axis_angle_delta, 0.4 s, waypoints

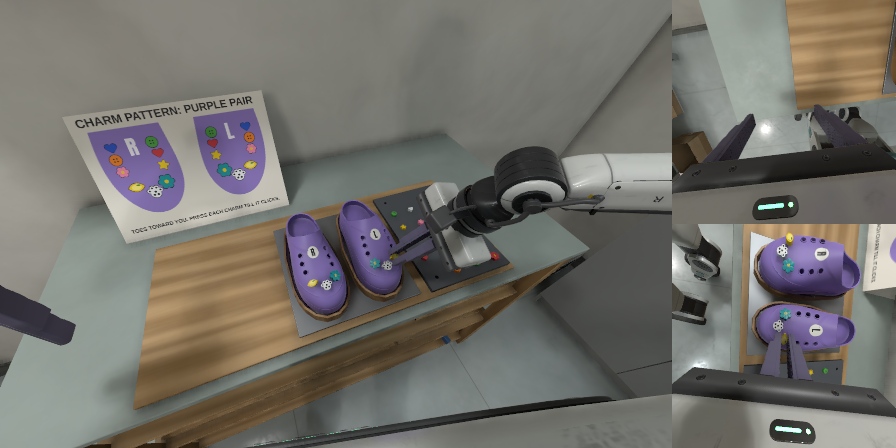R 406 -166 917, 25 35 -90, 94 12 31, 11. L 270 368 1022, 0 0 -100, 22 -98 0, 110. Base. Head -7 49. Camera 145 -10 1335, 65 -8 -76, -12 -99 0

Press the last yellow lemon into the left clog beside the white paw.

right position: -0.2 -0.3 0.6; rotation: -0.53 0.83 -0.17 0.2; gripper: 0.2
left position: 0.1 0.0 0.0; rotation: -0.23 0.97 -0.01 0.1
base: 0.0 0.0 0.0
